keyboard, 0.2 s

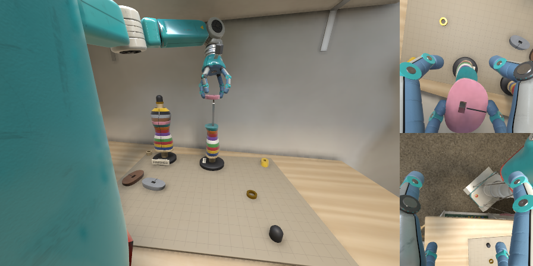R 320 -176 -142, -12 94 -33, -63 19 75, 126, tips 0 -73 123, 72 0 123, 0 72 123, -72 0 123. L 52 14 509, 3 95 -30, -63 -21 -75, 78, tips 0 46 123, 46 0 123, 0 -46 123, -47 0 123. Base. Head 56 18. Camera 334, 0 31 95, 100 0 0

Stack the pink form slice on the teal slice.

L> f8 s1 x15
